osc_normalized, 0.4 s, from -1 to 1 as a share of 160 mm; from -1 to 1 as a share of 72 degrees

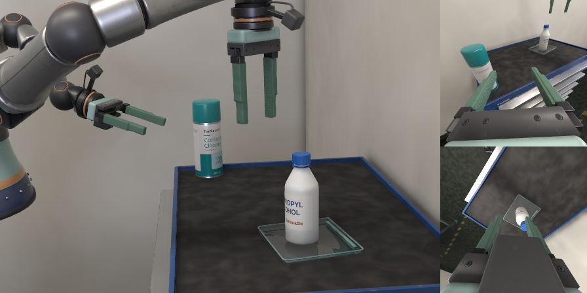R 258 -634 223, 1 0 -100, 99 -15 1, 52. L 363 -251 138, 31 -91 -26, -95 -32 0, 78. Camera -534 -1272 429, 72 65 -25, 67 -75 -4

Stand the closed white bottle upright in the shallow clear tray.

done
